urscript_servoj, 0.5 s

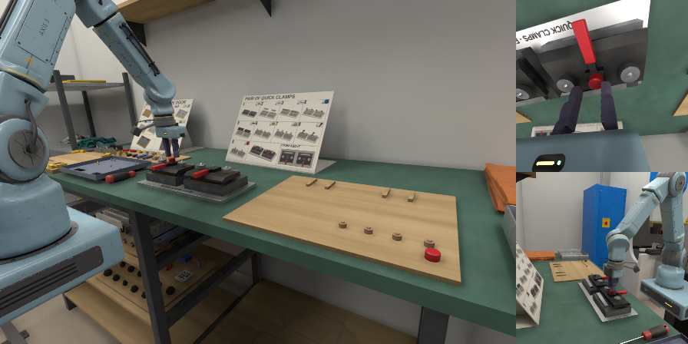R joints -30 29 -20 118 7 40 -13, 485 104 100, 1 0 -100, -1 100 0, 30. Torso joints 539. Base. Camera -61 -630 267, 79 55 -28, 56 -83 -6
servoj([-0.5164, 0.5111, -0.3554, 2.0663, 0.1174, 0.7021, -0.2295])
rq_move(150)
set_torso([0.539])
set_base([0.000, 0.000, 0.0000])

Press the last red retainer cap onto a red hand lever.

servoj([-0.3043, 0.4335, -0.3637, 2.1381, 0.0835, 0.7025, -0.4322])
set_base([0.000, 0.000, -0.0004])
